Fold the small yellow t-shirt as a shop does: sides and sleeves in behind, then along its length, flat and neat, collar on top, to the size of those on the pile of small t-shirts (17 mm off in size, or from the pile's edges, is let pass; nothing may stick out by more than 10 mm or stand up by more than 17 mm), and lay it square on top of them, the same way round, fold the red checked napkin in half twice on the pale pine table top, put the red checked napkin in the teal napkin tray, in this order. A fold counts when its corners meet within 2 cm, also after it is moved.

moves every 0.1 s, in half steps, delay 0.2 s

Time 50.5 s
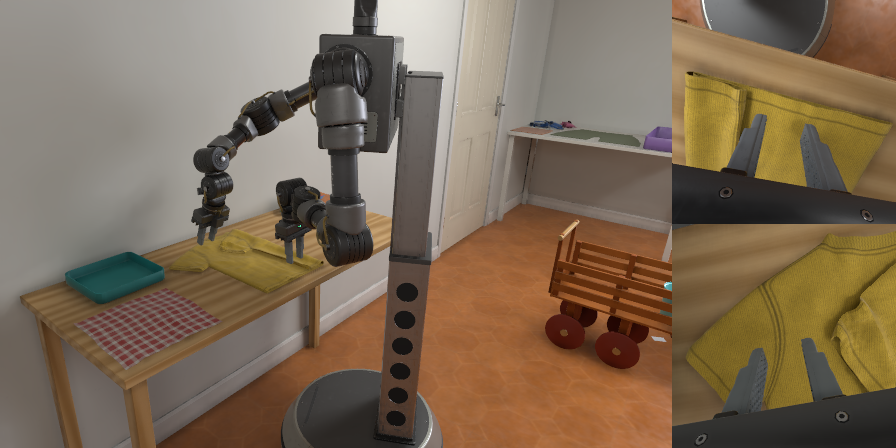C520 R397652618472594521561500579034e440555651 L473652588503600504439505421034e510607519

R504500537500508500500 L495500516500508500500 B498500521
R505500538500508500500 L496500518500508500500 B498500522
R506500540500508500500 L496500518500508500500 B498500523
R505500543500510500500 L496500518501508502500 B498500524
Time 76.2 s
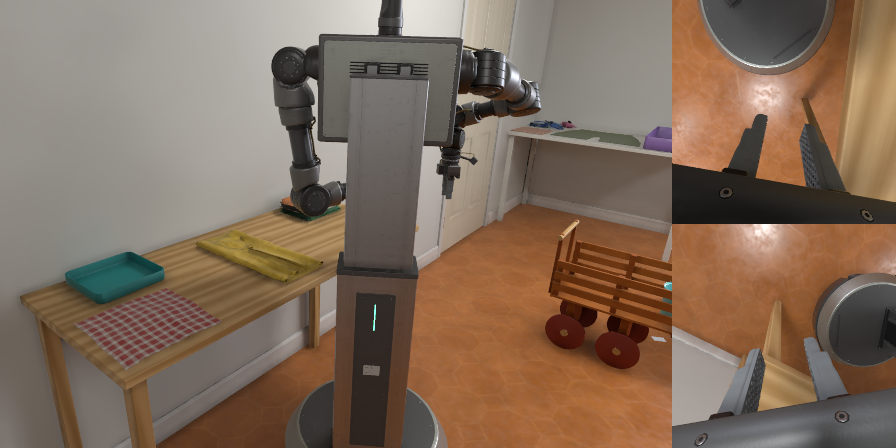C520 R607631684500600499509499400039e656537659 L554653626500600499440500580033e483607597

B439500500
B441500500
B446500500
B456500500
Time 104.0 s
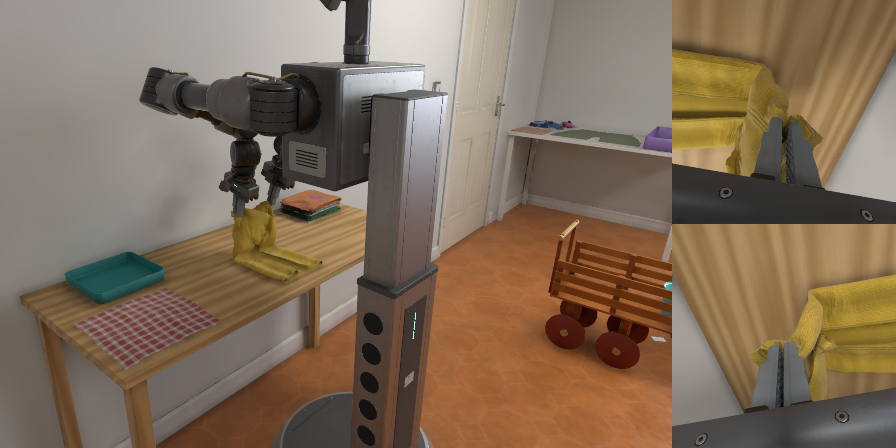C520 R449624638471595513574531441003e482529680 L427625611481595525426470560006e391529573

R485498515 L485500515 B489500500
R484500516 L484500516 B489500501
R480500518501502502500 L482498517 B488500501
R480500518 L480500518 B487500501
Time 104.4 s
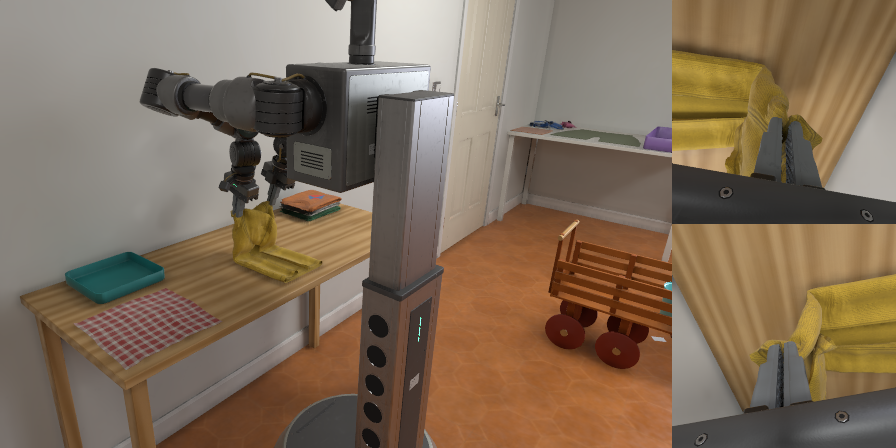C520 R449624638471595513574531441003e487529679 L427625611481595525426469560006e393529568

R480498518 L478500519 B486500500
R481498520 L479500521 B486500500
R478500522 L478498522 B485500501
R477500520 L477498520 B485500501
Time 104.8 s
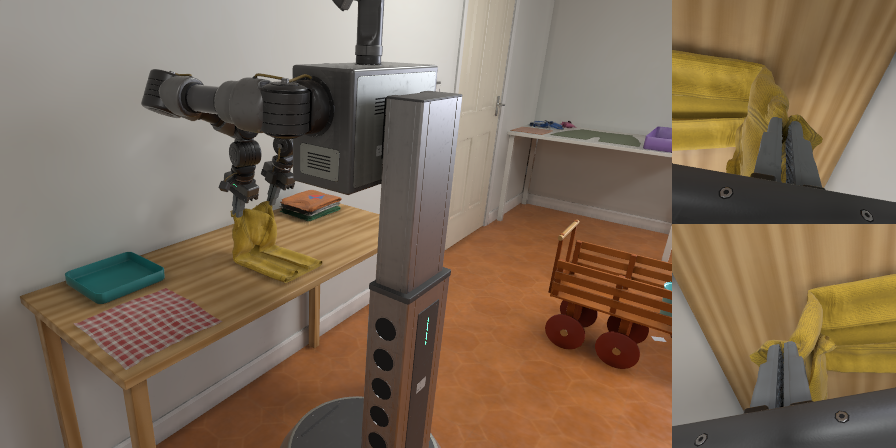C520 R449624638471595513574531440003e492529677 L427625611481595525426470559006e397529563

R475500521 L475500521 B484500501
R475498521 L475500521 B484500501
R474500523 L474500523 B483500501
R474500523 L474498523501502502500 B483500501
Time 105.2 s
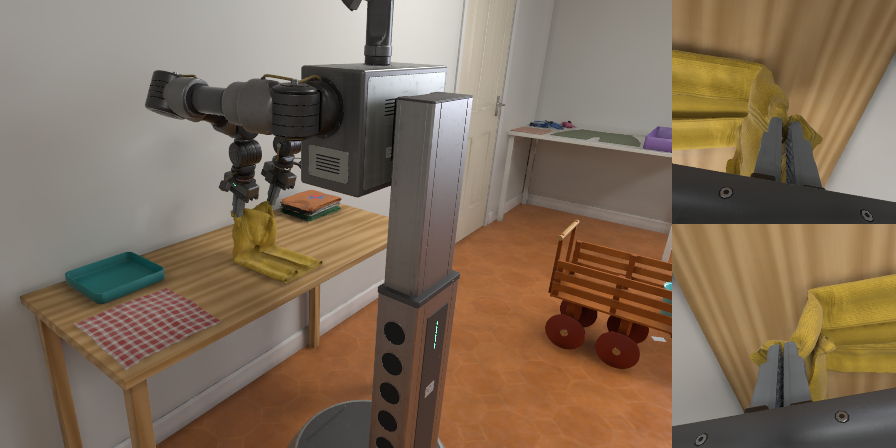C520 R449624638471595513574531441003e498529673 L427625611481595525425470559006e401529557

R475500525 L474498523e499494503 B483500501
R475498525 L473498526 B483500501
R475498525 L473500526 B482500501
R474500523500502500500 L474502523 B482500501
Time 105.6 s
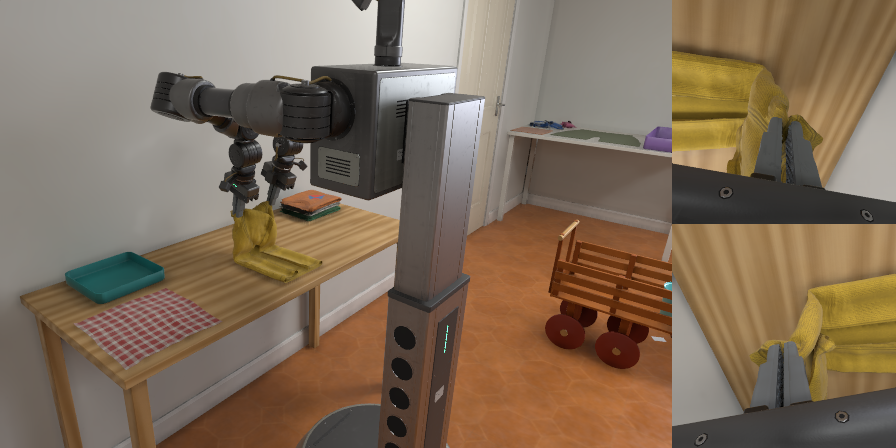C520 R449624638471595513574531441003e504529669 L427625611480595525426469560006e407529552

R474500523e497494495 L474500523 B482500501
R473498522 L474498523 B483500501
R474498523 L474498523 B483500501
R472500524 L473498526 B483500501
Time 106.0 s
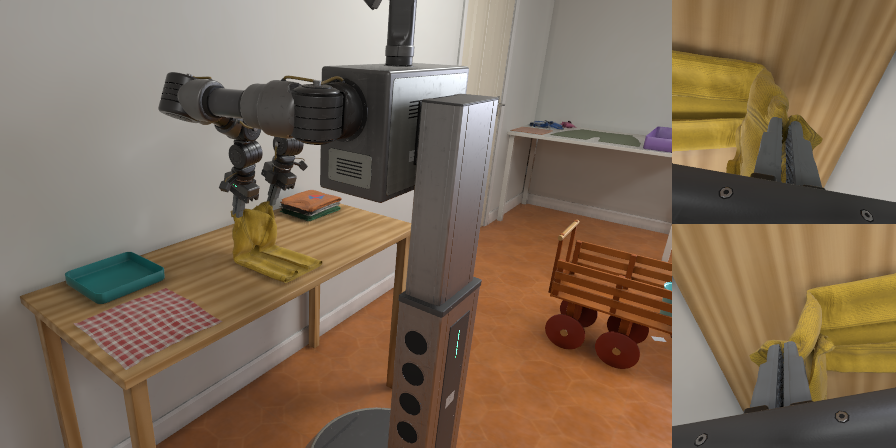C520 R449624638471595513574531440003e509529664 L427625610480595525426469559006e413530547

R476500523 L475500525 B484500501
R477498524 L475498525500502500500 B484500501
R476500523 L476500523 B484500501
R476500523 L478500522 B484500500
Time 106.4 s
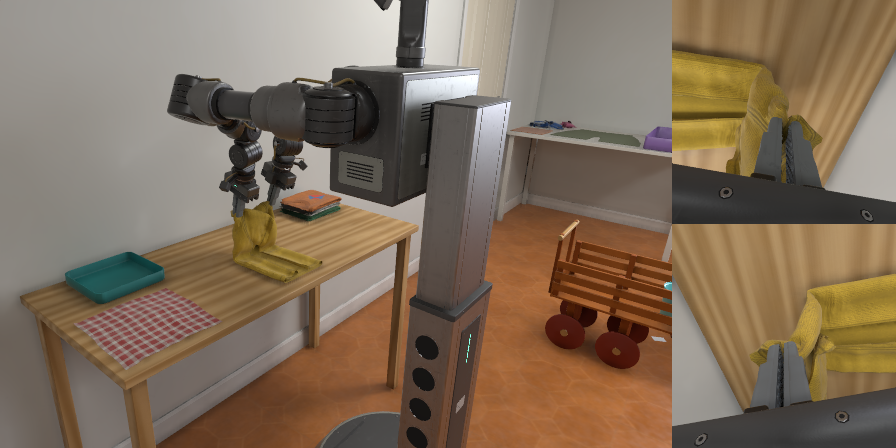C520 R449624638471595513574531441003e514529659 L427625611480595525426469559006e419530544

R478500522 L478500522 B484500501
R479498521 L478498522e506496510 B485500501
R478498519 L478498519e508496510 B486500501
R478500519 L477498517e507498508 B487500500
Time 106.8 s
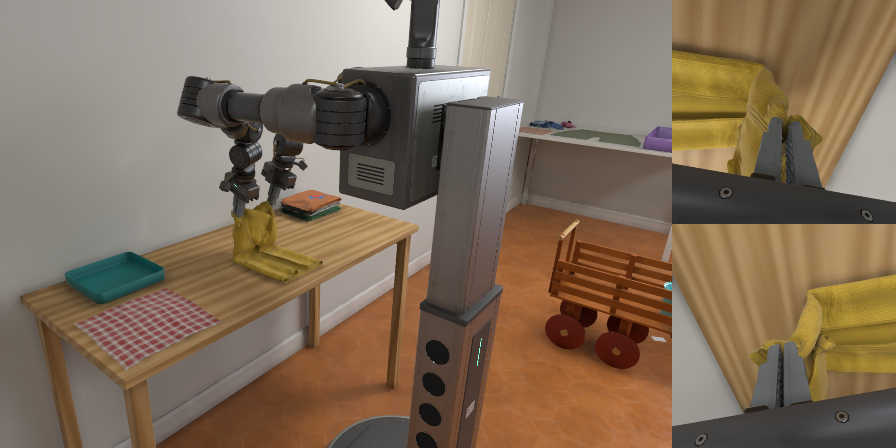C520 R449624638471595513574531441003e518530653 L427625611481595525426469560006e426531541

R480500518 L479500516e506502506 B487500501
R482500517501502502500 L482500517e509500511 B488500501
R483498514 L484500516 B489500501
R485498515 L484498516 B490500500
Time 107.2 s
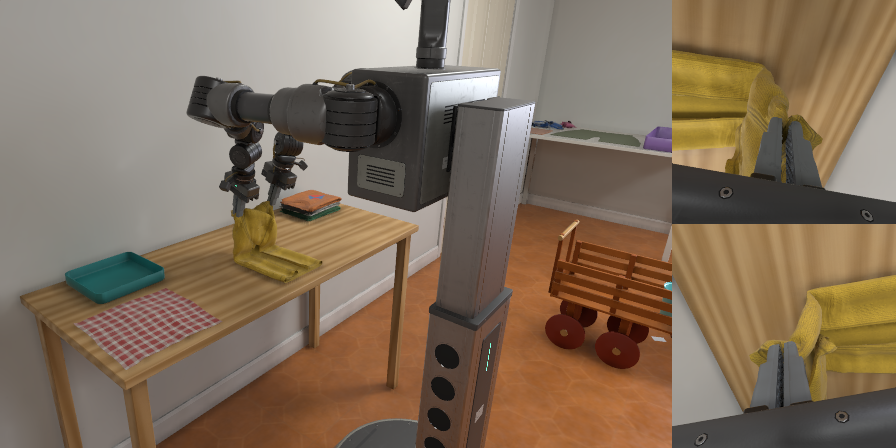C520 R449624638471595513575531441003e520531648 L427625610481595525426469560006e432531539

R487500514 L487500514 B491500500
R489500513 L489500513 B492500500
R487500510 L487500510 B492500501
R489500509 L488500507 B493500501
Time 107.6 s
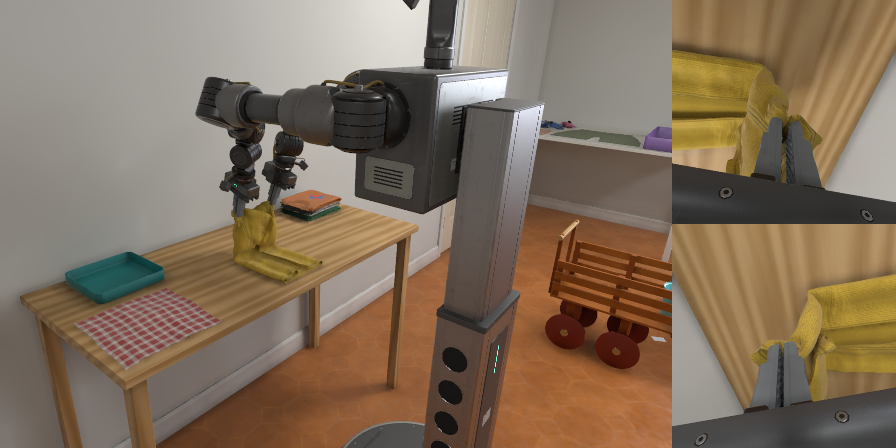C520 R449624638471595514574531440003e522531644 L427625611480595525426469560006e436531539

R492500507 L491500505 B494500501
R495500507 L495500507 B496500500
R497500506 L495500507500502500500 B497500500
R496500505 L497500506 B498500500
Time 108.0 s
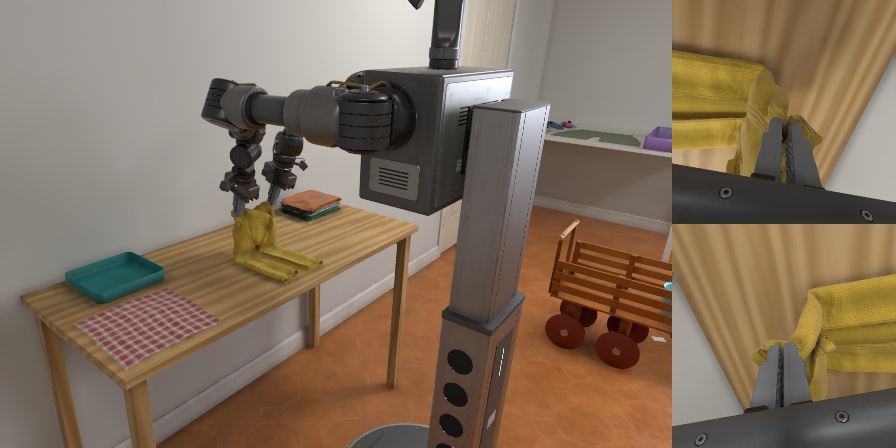C520 R449624638471595514574531441003e523532642 L427625610480595525426469559006e439532538

B498500500
hold
hold
hold
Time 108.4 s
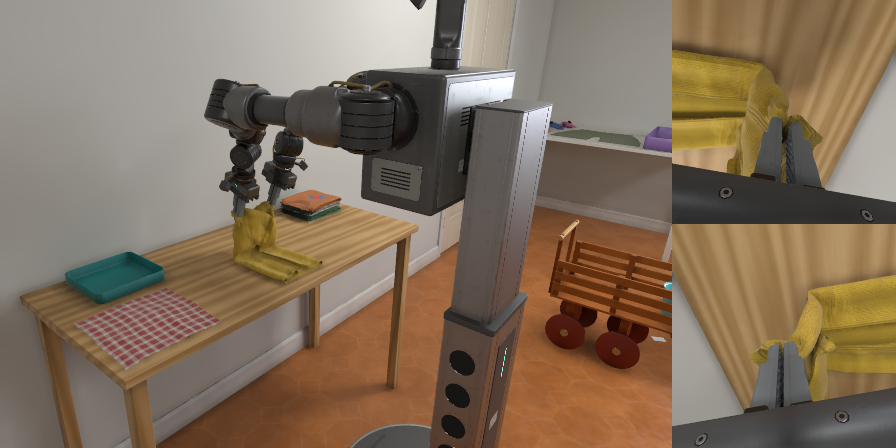C520 R449624638471595514574531440003e524532641 L427625611481595525426469560006e440532538

hold
hold
hold
hold
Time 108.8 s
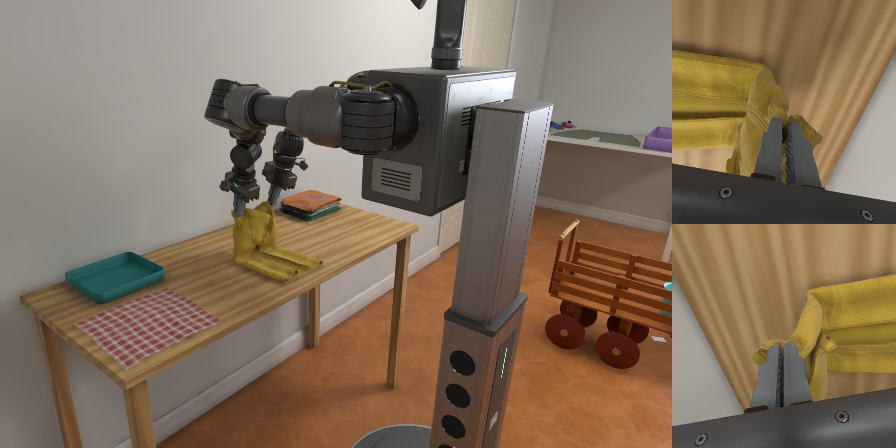C520 R449624638471595514574531441003e524532641 L427625611481595525426469560006e440532538

hold
hold
hold
R504496495 L504490495501500502500
R509492491504500503500 L510484492502498503500
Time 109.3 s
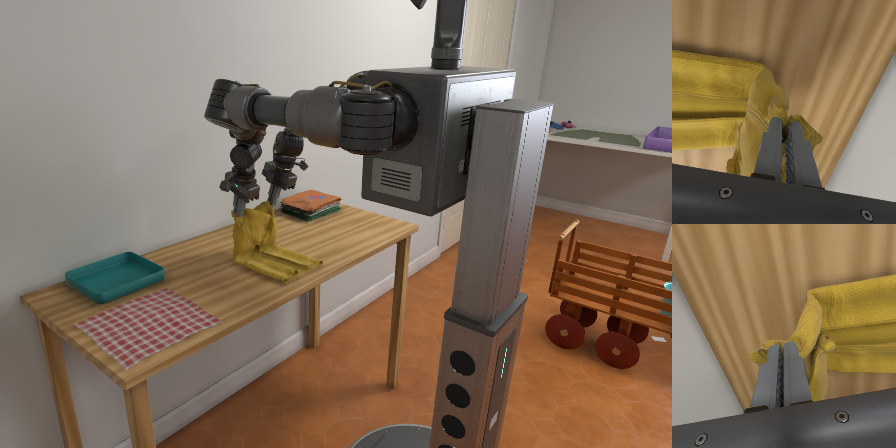C520 R449624638471595514574531441003e523532641 L427625611481595525426469560006e440532538

R514494488505500504500 L514486488504498507500
R521498484506500506500 L521496484507500508500
R528502480508500510500 L527502478508500510500
R530504476509500511500 L530506476508500510500
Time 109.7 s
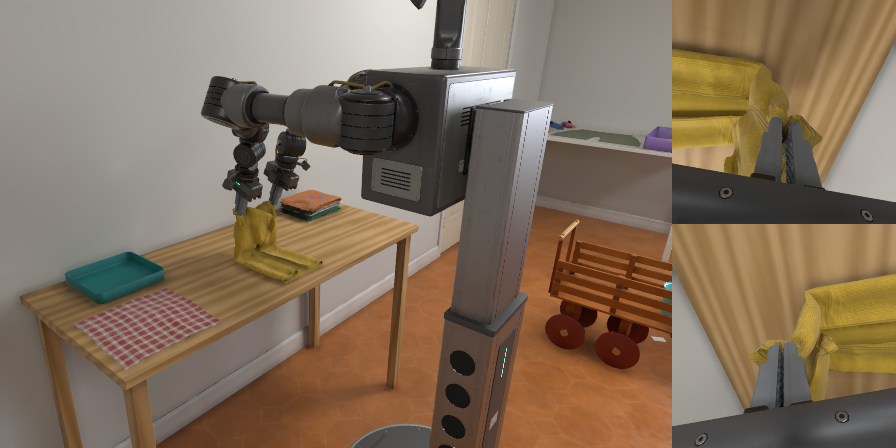C520 R452624636468593516573535441003e525531643 L430623608477593527427464559006e438530535

R534510474510500510500 L534508474509500511500
R538514470511500512500 L537512472510500513500
R540516469512502514500 L538516470510500515500
R539518471512500514500e504514503 L538520470510500515500e500514500
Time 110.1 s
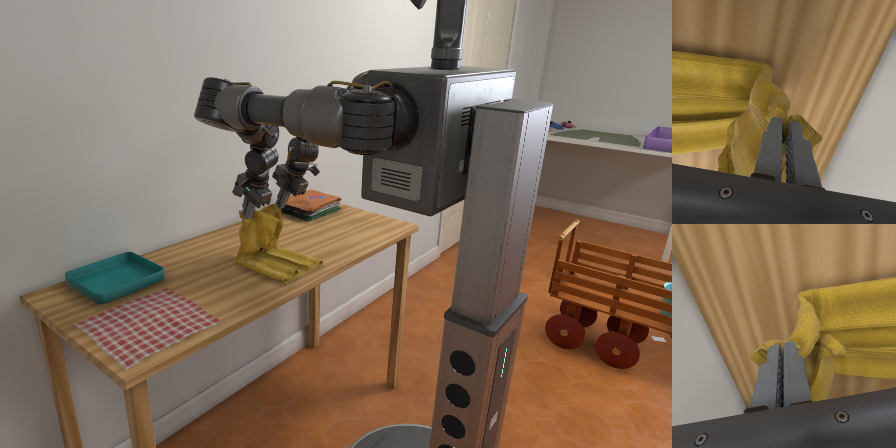C520 R459625631461589523570545444003e529532646 L437625603469589533430455556006e436531532

R537522472512500514500e497516495 L538524470510500515500
R535524472510500515500e497524495 L536526473510500515500
R533528473510500515500 L534528474510500515490
R532530475512500514500 L532530475510498515500
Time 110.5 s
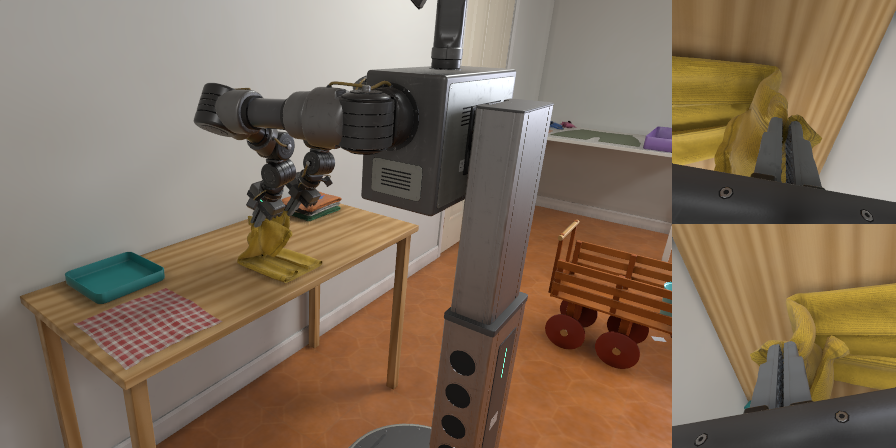C520 R466629625452582530564556448003e529536646 L444629597460583540436444552006e436535532

R530534476512500514500 L532534475510500515500
R530536479512500514500 L529534477512500514500
R527536478512502514500 L525536479510500515500
R523538480512502514500 L524540482510500515500
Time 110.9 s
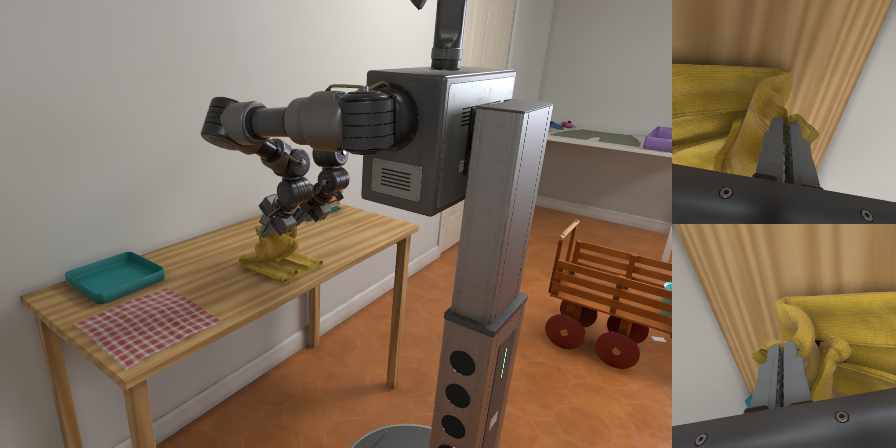C520 R473636620444575537558566453003e528545644 L450636592452575546442434547004e439544535

R522540481512500514500 L523542483510500515500e531560515
R519542485512500514500 L519542485512500514500e534558511
R517540489510500513500 L517538489510500515500e529558507
R514536492509500511500 L515538490510500513500e527554503
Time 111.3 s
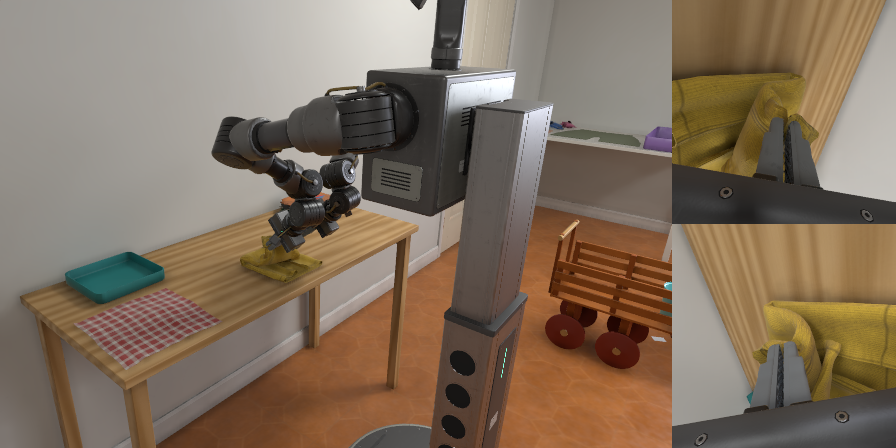C520 R477644616438565543551575459003e527557638 L455644589445566552449425541004e445556538

R510530494508500510500 L510532492508498510500e524544503
R508528493507500508500 L508528493507498508500
R504520495506500506500 L504520495506500506500
R503514498505500504500 L503514496
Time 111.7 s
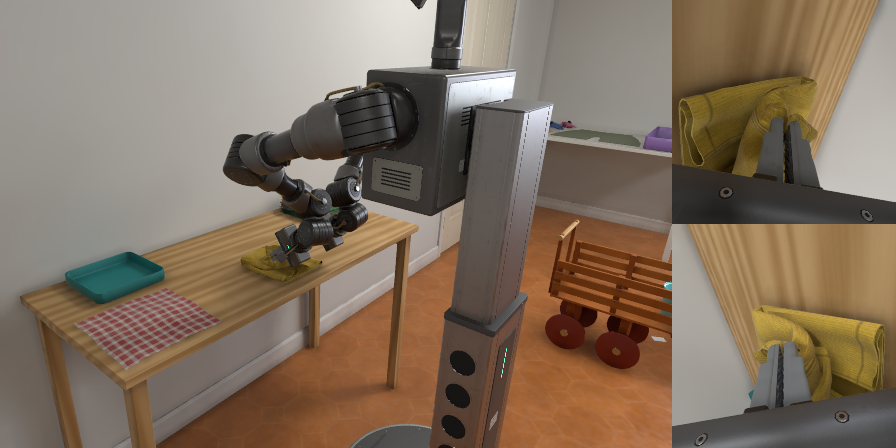C520 R479651614433558546546581463003e526563633 L457651587440558555454419536004e450565538

L502506499502500503500
R500502500501500502500
hold
hold
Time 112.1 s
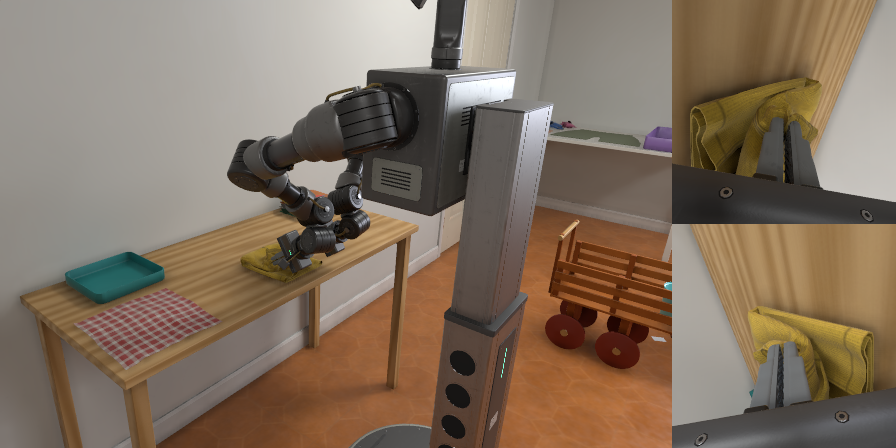C520 R480653614432556547544583465003e525565632 L458653587439556556456417535004e451568538

hold
L500500500
R502498499500500500510 L500500500500500500510
R502498499500502500509 L500502500500500500508
R504498500500502500521 L501500497500500500520
R505498497 L503498496
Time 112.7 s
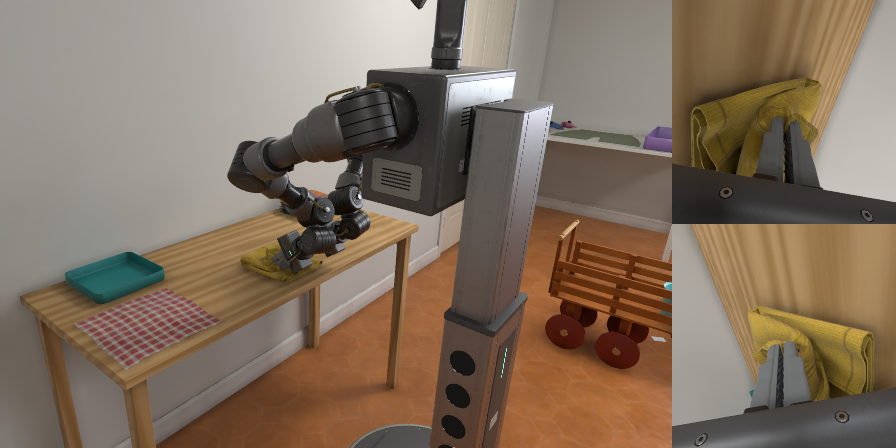C520 R480653614432556547544583465003e526566632 L458653587439556556456417535004e452567539

R508496493500500500522 L508496493499500498522
R510494490499500498500 L513494490498500497500
R517492486497500495509 L519492485497500495503
R523492480494500494500 L524492482496500493500e482538451
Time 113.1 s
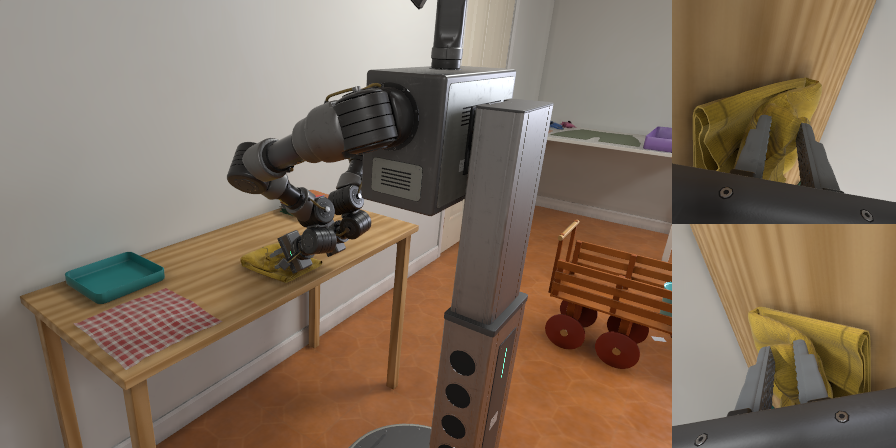C520 R481652613433556548544583464033e529568634 L459652586439557556456418535034e450569536

R527490478493500492500 L527492478493500492500e481552433
R529488475492500490500 L530488476492500490500e487566415
R531488474491500489500 L532488475491502489500e499576402
R529488475489500488500e596582508 L532486475490502487500e514586398
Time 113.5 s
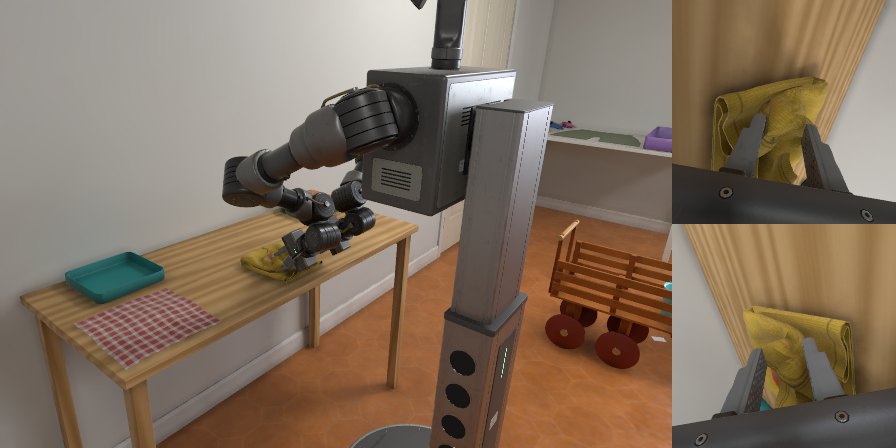C520 R486650609436562546548579461036e540578639 L464651582442562553452422539036e447580523

R528486476488498486500e607590491 L530486479490500485500e535594394
R523482476488498486500e615598468 L529484482490500485500e558596395
R521484479489500488500e610596446 L524484485490500487500e571588410
R517482486492500490500e590580439 L517482486492502490500
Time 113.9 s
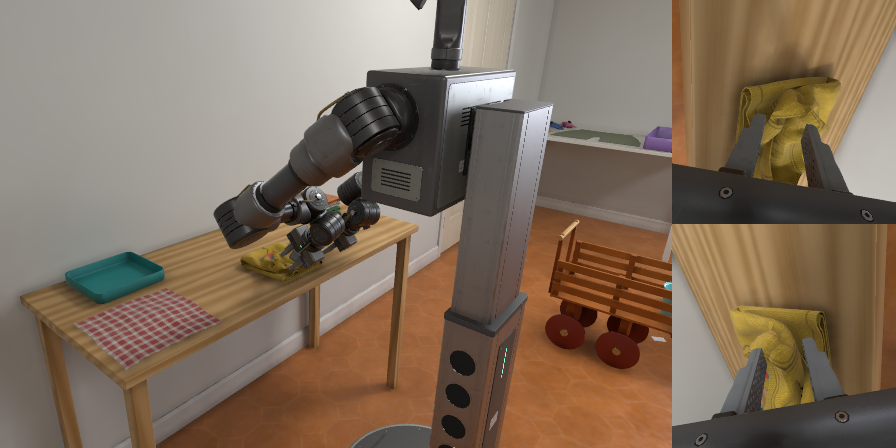C520 R491648605442571540556570455036e562597637 L470648578449571548444430545036e454599501

R512486493495500496500e556550453 L510486490495500496500
Re524522477 L504492495499500498500
Re504504495 Le504504495
R497498499500500500500e498498501
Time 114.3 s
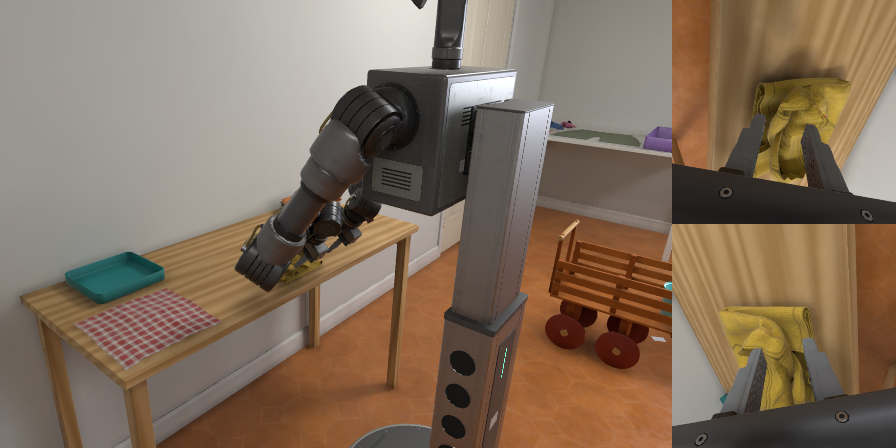C520 R495645602447577536560564452036e576609627 L472645575453577544440436548036e466611491

hold
hold
hold
hold
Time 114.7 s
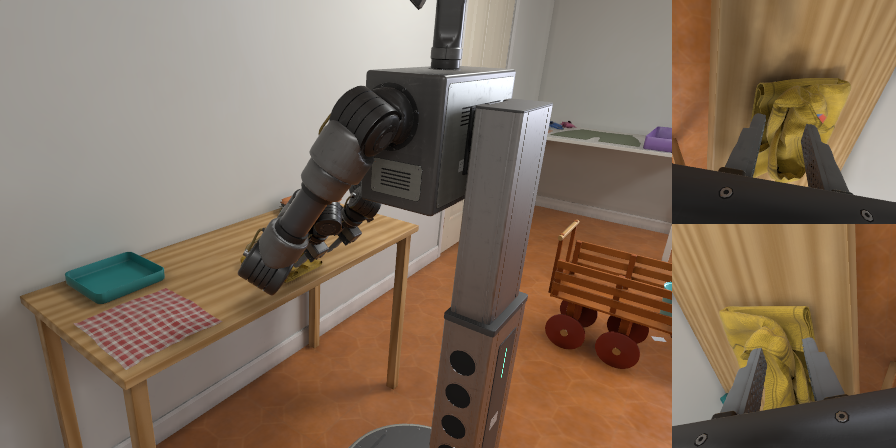C520 R494645602447577536560564452036e576609627 L472645575454577544440436548036e465610491

hold
hold
R500500500
hold
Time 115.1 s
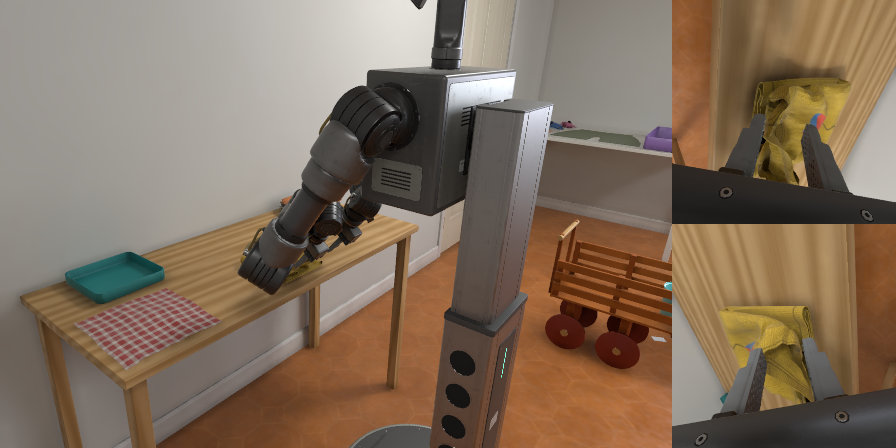C520 R495645602447577536560564452036e576609627 L472645575454577544440436548036e465610491

hold
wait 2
R496500505 L495500503
R490498508500500500503 L490500508500500500503
R485498510 L485498510
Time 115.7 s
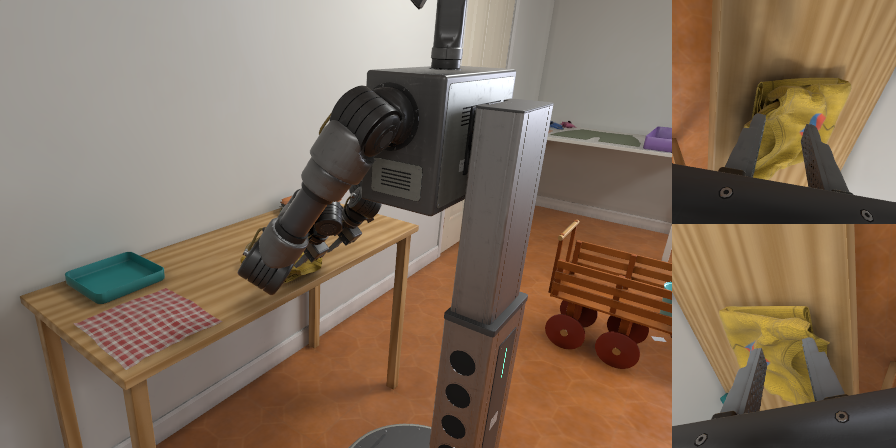C520 R494645602447577536560564452036e575608628 L472645575454577545440436548036e465609491

R483498511501500502500 L482498512
R479498516 L478498514501500502500
R477498520501500502504 L476498518501500502504
R472498520 L470496521501500502500
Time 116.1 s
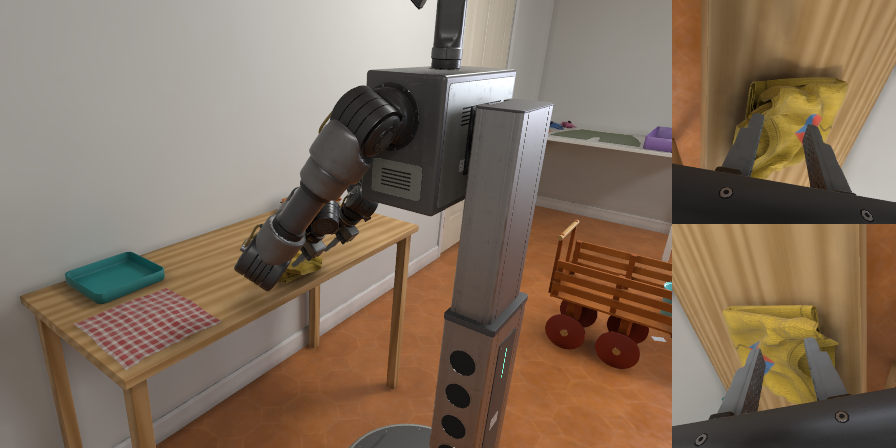C520 R492645605446576537559565452039e571605631 L469645577453577545440436548039e461606494

R469498522501500502504 L469498522501500502504
R467496523 L467496523
R466496526503500501503 L466496526501500502504
R467498527 L466498526
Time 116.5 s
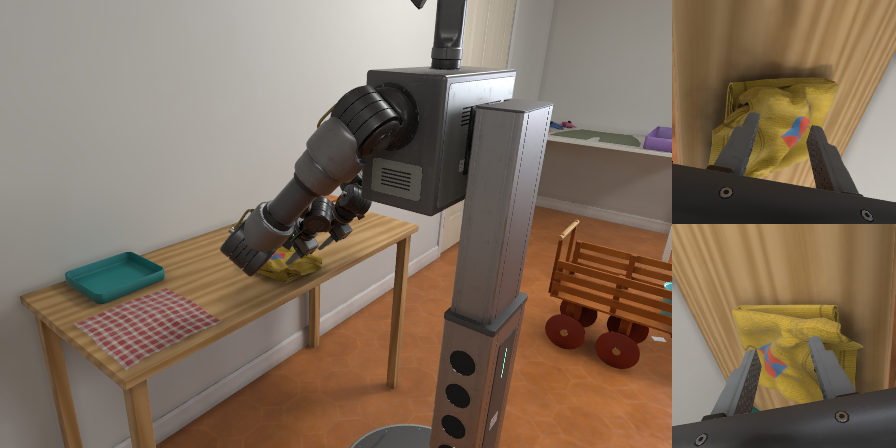C520 R486644609445575537558566453047e563596638 L463644581452575545442434547047e452597500

R467498527500500500504 L466498526499500498503
R467500527495500496500 L468500525496500493500
R470500524492500490504e480490497 L470500524492500490504
R472500520489498488500e481496490 L473500522491500489500
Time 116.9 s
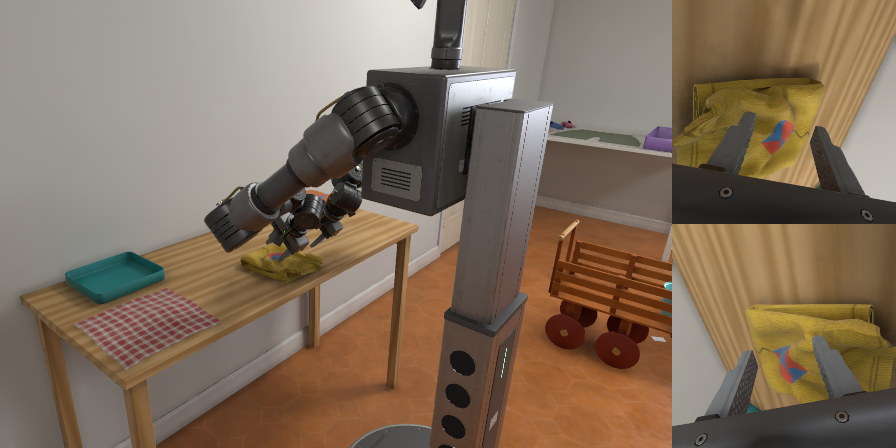C520 R479644615446575538558566453054e557588643 L456644587452575545441435548054e445589504

R474500519489500488504e477494492 L475502521490500487504
R475502521490500487500 L474502519490500487500
R475502521490500487504 L474500519489500488504
R476502518490500487500 L478502519489500488500
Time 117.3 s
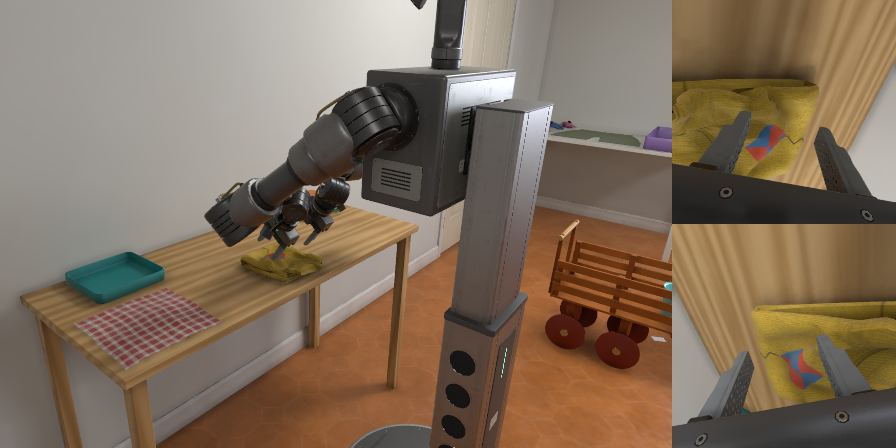C520 R473644619452582532564557448062e553587641 L451644591459582540436443551062e445588508

R479502516489500488504 L480500518490500487504
R481500515490500487500 L481502515490500487500
R484500516490500487500 L483502514490500487500
R486502512488500486500 L483502511488500486500
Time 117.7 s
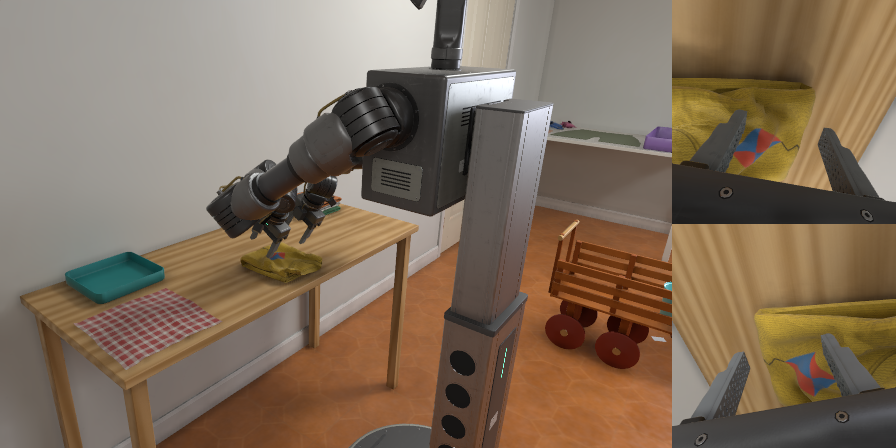C520 R468645623460588526569547445070e547584640 L446645595467588534431453555070e445584514

R487504510486500483500 L487504510486500483500e498470538
R489508509484500479500e458466491 L490506510484500479500e496460543
R489510509484500479500 L489510509484500479500e497456545
R490512510484500479500 L490512506484500479500e505462545
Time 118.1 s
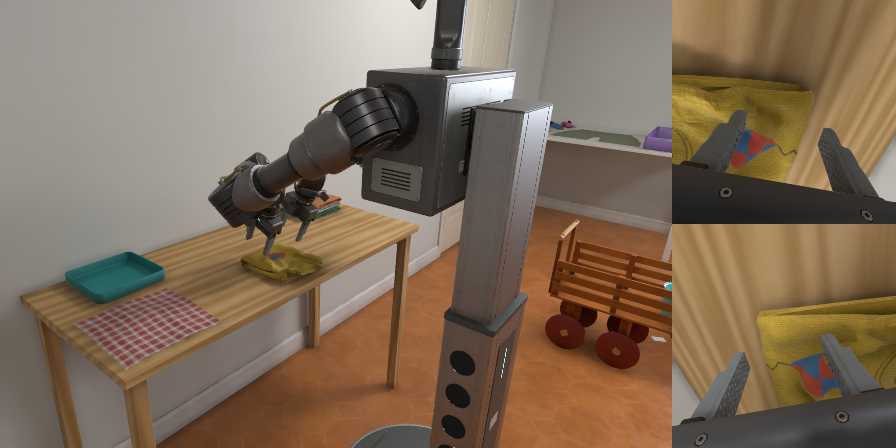C520 R465646625470594517573534441070e540579639 L443646598477594525427466559070e445578521

R492514507484500479500 L491514505484500479500
R493516504484500479500 L496516505484500479500
R497518502485500481500 L497518504483500482500
R498520501487500484500 L499520503487500484500
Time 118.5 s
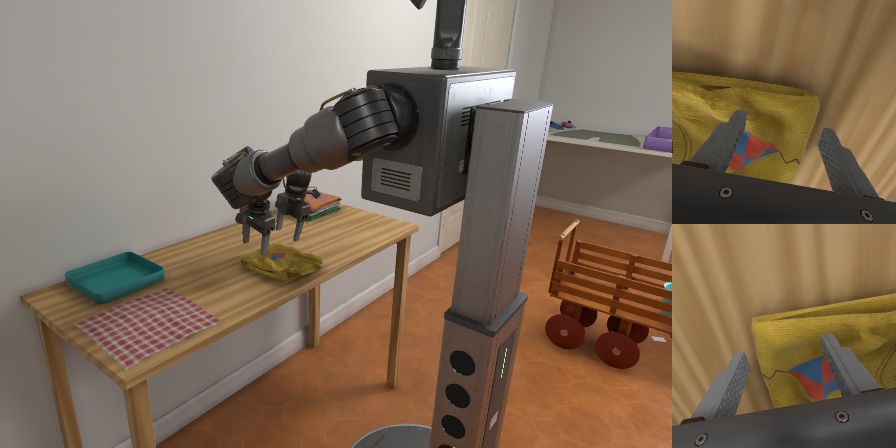C520 R463648627485599506577516438070e531572634 L441649599491599514423485562070e447572531

R501522502491500489500 L500522500491500489500
R501526502 L499526498
R500530500498500497500 L499530498497500499500
R500534500 L499532498497500499500
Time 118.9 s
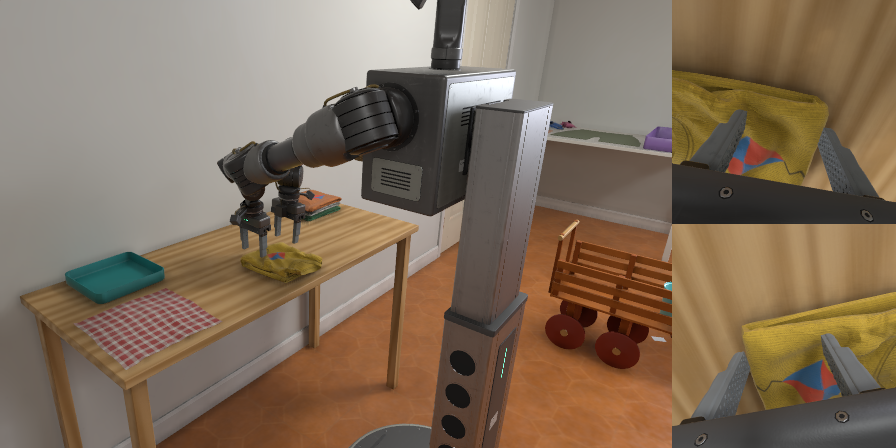C520 R463653627495600497578502438070e524569628 L441653599502600506422498563070e452568539

R498532501 L501532502
R500530500499500498500 L498530501499498498500
R500526500 L501526502
R500520500 L500520500
